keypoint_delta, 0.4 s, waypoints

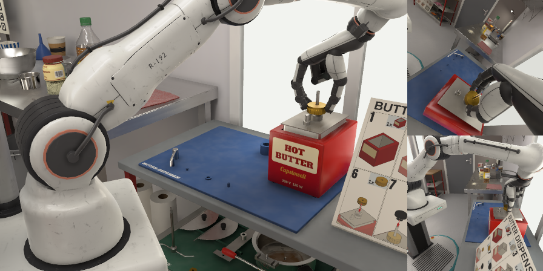R 280 333 981, 1 100 1, -78 0 63, 40, tips 21 34 177, 34 95 178, 9 95 178, -15 61 79, -31 60 72. Base. Camera 552, -1 39 92, 100 3 0

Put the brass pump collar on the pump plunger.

R500502500475500498525500502t502516497i498490497m500493498r500500500l501500500 B500500500
